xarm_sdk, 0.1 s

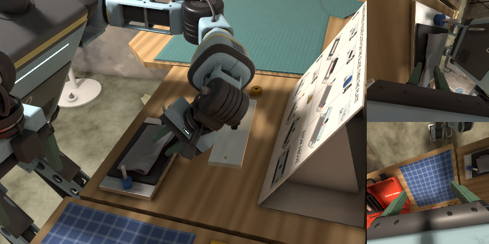R 359 -261 192, 0 0 -100, 0 100 0, 110. L 415 43 53, -71 3 -71, -71 2 71, 30. Camera 799 -549 635, -39 70 -60, 90 42 -9
right.set_servo_cartesian([358.8, -261.1, 192.2, -180.0, 0.0, 180.0])
right.set_gripper_position(850)
left.set_servo_cartesian([414.9, 42.9, 52.7, 135.0, 0.3, -92.4])
left.set_gripper_position(236)

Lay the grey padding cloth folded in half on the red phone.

left.set_servo_cartesian([427.9, 43.2, 62.7, 135.0, 0.3, -92.4])
left.set_gripper_position(267)
